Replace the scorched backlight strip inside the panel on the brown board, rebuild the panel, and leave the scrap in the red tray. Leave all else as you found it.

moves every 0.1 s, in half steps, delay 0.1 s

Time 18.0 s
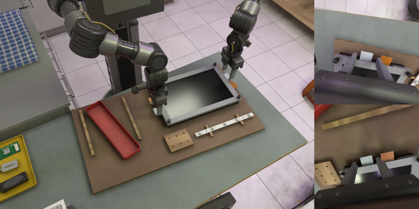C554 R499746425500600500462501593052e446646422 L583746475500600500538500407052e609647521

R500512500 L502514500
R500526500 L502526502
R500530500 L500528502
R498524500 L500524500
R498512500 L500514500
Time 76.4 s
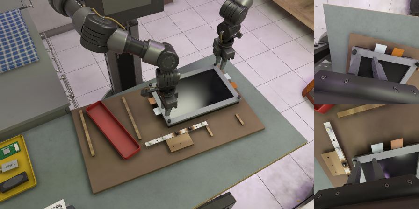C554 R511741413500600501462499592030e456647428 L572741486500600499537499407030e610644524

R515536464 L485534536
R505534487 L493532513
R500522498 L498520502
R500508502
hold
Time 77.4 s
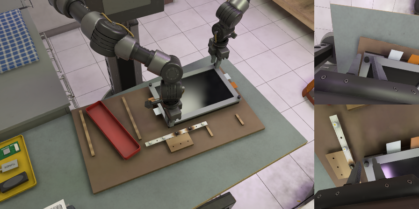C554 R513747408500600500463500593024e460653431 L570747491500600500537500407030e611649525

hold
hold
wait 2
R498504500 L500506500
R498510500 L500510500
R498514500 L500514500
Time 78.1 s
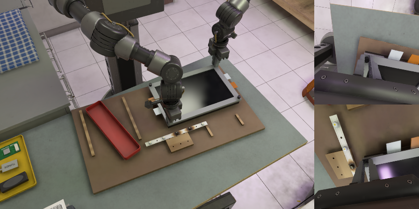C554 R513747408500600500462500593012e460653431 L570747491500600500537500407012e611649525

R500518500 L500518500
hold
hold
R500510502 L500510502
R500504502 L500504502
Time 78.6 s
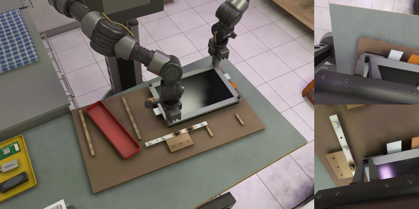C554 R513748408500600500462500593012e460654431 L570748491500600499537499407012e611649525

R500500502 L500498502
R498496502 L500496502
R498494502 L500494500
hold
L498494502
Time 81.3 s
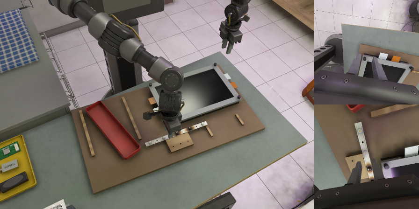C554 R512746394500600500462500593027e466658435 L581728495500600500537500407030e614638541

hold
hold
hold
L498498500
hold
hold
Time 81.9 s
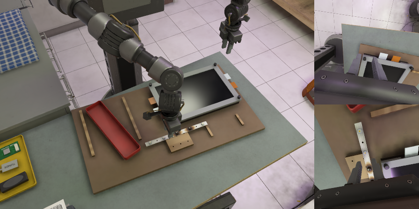C554 R512746394500600500462500593027e466658435 L581728495500600500537500407030e614638541

hold
R498514500e498504498
R498528500
R498534500
R500532498
R500524500
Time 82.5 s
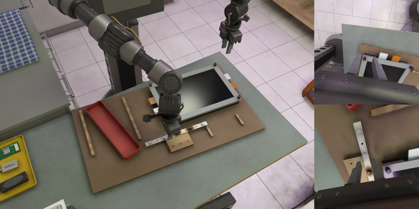C554 R511751394500600500462500593027e466663436 L581727495500600500537500407030e614638541

R502516502 L500500502
R502508500
hold
hold
R498502500500500500473
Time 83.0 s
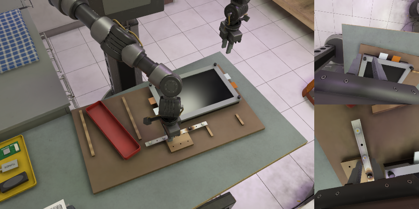C554 R511754394500600500462500593027e467665437 L581727495500600500537500407030e614638541

hold
hold
hold
R500498500
R500486500
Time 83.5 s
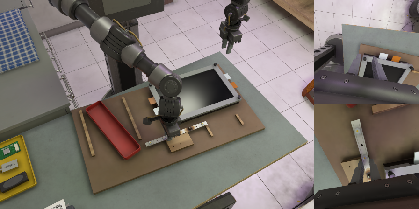C554 R511754394500600500462500593017e467664437 L581728495500600500537500407030e614638541

R500468500
R496444501500502500500 L500498500
R487432504500506500500
R468444508502518500500
R448468516502530500500
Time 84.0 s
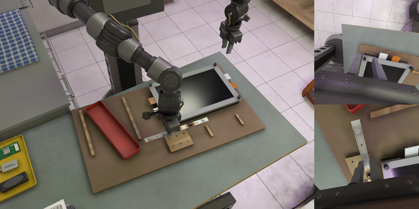C554 R510744394500600499464500593017e463655433 L581727495500600500537500407030e614638541

R433484517500536500500
R429494519500538500500
R429498520502538498500
R430500523502538498500e417490465
R431500521502538500500e424492473
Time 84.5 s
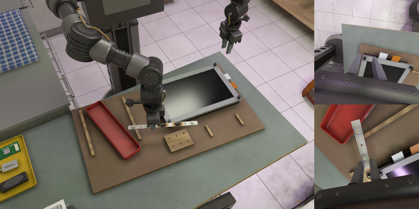C554 R494739399500600500495500600017e440648419 L581727495500600500537500407030e614638541

R431500521502538500500
R429500520502538500500
R429500520500538500500e428498484
R429500520500538500500e431488488
R429500520502538500500e434486493
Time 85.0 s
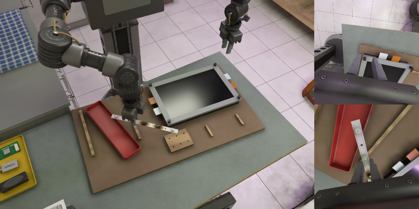C554 R475739404500600500531500595017e419647413 L581727495500600500537500407030e614638541

R431502521502538500500
R431498521500538500500
R429498521500538500500
R431502519502538500500
R437516518502534500500
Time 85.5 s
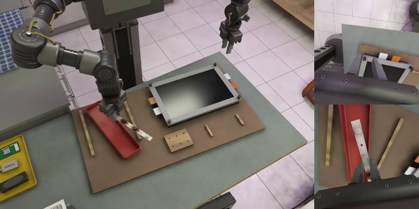C554 R456739410501600499562500578017e400646412 L581727495500600500537500407030e614638541

R448528516502528502500
R467536510500518502500
R487538504
R498524500
hold
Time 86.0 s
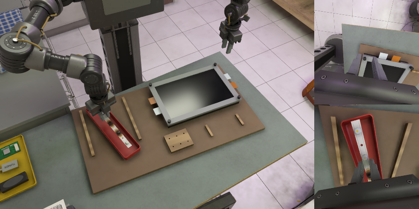C554 R445747413500600500578500563017e390653412 L581727495500600500537500407030e614638541

R502500500
hold
R500502500
R500514500
R502526500
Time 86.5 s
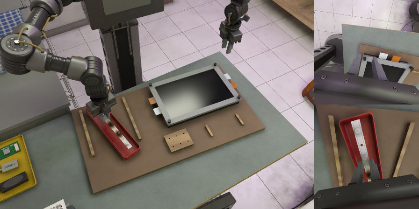C554 R445748413500600500577500563017e391653412 L581727495500600500537500407030e614638541

R502532500e509516498
R500532500
R500526502
R500518502
R500510500
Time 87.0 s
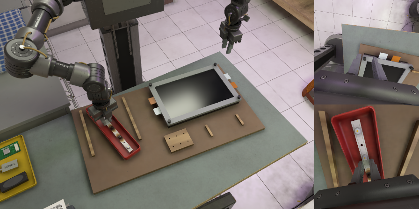C554 R445756413500600500577500563017e392658412 L581727495500600500537500407030e614638541

hold
hold
R500500500500500500511
hold
hold
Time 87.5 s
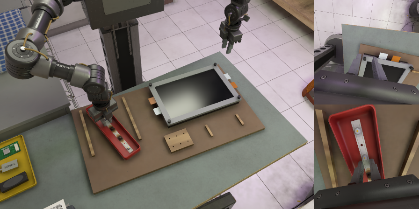C554 R445757413500600500577500563025e392658412 L581727495500600500537500407030e614638541

hold
R500486500
R500462500
R498434500
R494412499
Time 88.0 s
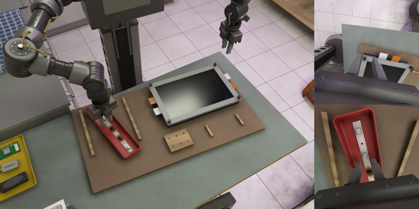C554 R445749413500600500577500563028e391654412 L581727495500600500537500407030e614638541

R483406495e474428509
R462414486e458418516
R453434482e451432519
R454454483
R470474488
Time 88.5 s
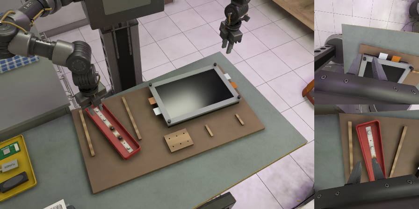C554 R438730410500600500577500563028e383638415 L581727495500600500537500407030e614638541

R487488493
hold
hold
hold
hold
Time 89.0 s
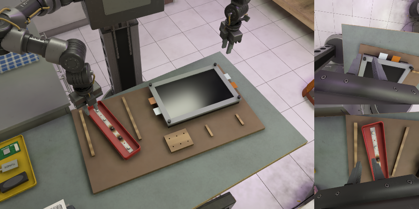C554 R435728409500600500577500563028e379636416 L581727495500600500537500407030e614638541

hold
hold
hold
hold
hold
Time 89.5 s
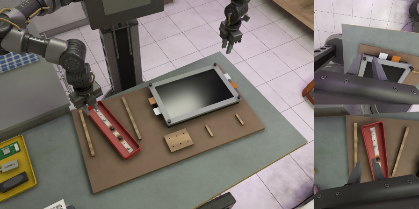C554 R435728409500600500577500563028e379636416 L581727495500600500537500407030e614638541

hold
hold
hold
hold
hold
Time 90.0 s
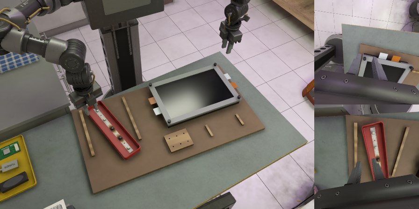C554 R435728409500600500577500563028e379636416 L581727495500600500537500407030e614638541

done
